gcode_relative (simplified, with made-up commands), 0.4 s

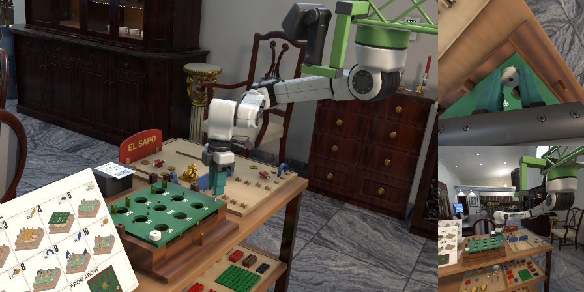R 643 287 126, 0 -1 -100, -86 50 0, 26. Base. Camera -3 1368 720, 48 -80 -35, -84 -54 8

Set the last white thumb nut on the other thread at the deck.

G91 G1 X-0.9 Y0.4 Z-1.8 A0.2 B-0.3 C0.5 S12.2
